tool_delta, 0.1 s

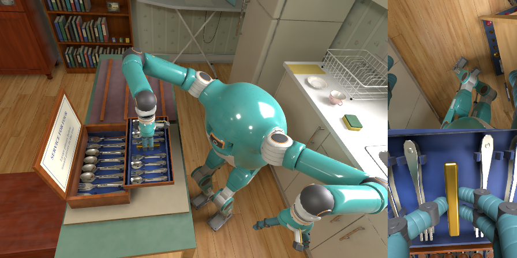R -112 767 610, -1 100 0, 15 0 -99, 8, tips 0 -12 145, 12 13 146, -12 12 147. L 341 729 259, 1 100 1, -96 1 28, 126, tips 0 75 145, 12 -74 147, -12 -74 147. Base. Camera 914, 7 73 68, 100 -10 0

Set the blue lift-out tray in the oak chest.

R453500497499500500492t500526485i500480490m500478489 L500500500 B500500500
